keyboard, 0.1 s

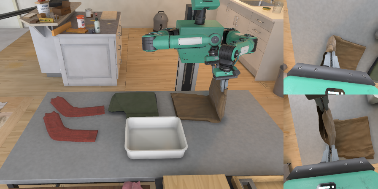R 438 603 1114, 13 93 -34, -99 13 -2, 7. L 440 605 975, 12 99 1, -99 12 -3, 4. Base. Camera 815, 0 55 83, 100 -1 0

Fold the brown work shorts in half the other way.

R> a7 r1 s1 x1 L> a6 r2 x4
